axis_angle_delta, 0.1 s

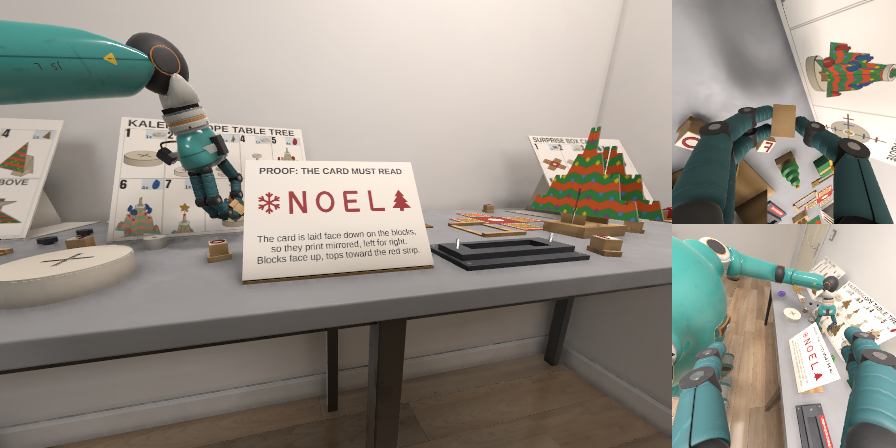R 290 -256 349, 23 89 -39, 95 -11 31, 126, tips 0 -75 146, 12 74 147, -12 74 147. L 656 86 70, 31 -27 -91, 87 -31 39, 20, tips 0 18 144, 12 -19 146, -12 -19 146. Base. Camera 180 -20 130, 96 -21 -21, -21 -98 0

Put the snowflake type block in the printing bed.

right position: 0.0 0.0 0.0; rotation: -0.87 0.45 0.19 0.1
left position: -0.4 0.2 -1.4; rotation: -0.60 0.80 -0.03 18.7; gripper: 0.5; thumb: 0.0 -0.5 -0.2; index: 0.0 0.4 -0.1; middle: 0.0 0.4 -0.2
